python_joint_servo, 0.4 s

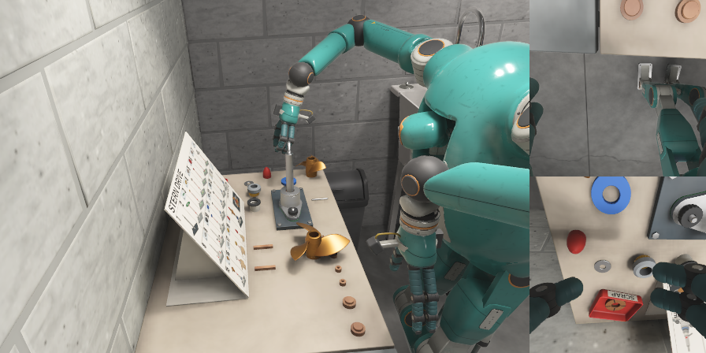R joints 77 91 -75 120 80 -56 -45, 462 -316 926, 34 11 -93, -13 99 7, 54, tips 0 -37 136, 12 35 135, -12 34 134. L joints 54 97 -52 143 -94 75 -27, 276 307 907, 0 0 -100, 0 -100 0, 126, tips 0 75 145, 12 -74 147, -12 -74 147. Torso joints 472. Base. Camera 535 842 1453, -2 -88 -47, -100 5 -5
right.servo_j([1.350, 1.586, -1.315, 2.092, 1.401, -0.976, -0.780])
right.gripper.move(0.054)
right.move_thumb(0.000, -0.037, 0.136)
right.move_index(0.012, 0.035, 0.135)
right.move_middle(-0.012, 0.034, 0.134)
left.servo_j([0.934, 1.696, -0.914, 2.492, -1.635, 1.313, -0.480])
left.gripper.move(0.126)
left.move_thumb(0.000, 0.075, 0.145)
left.move_index(0.012, -0.074, 0.147)
left.move_middle(-0.012, -0.074, 0.147)
torso.move(0.472)
base.move(0.000, 0.000, 0.000)

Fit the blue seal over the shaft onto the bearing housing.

right.servo_j([1.325, 1.540, -1.398, 2.079, 1.393, -0.988, -0.823])
right.move_thumb(0.000, -0.036, 0.133)
right.move_middle(-0.012, 0.035, 0.135)
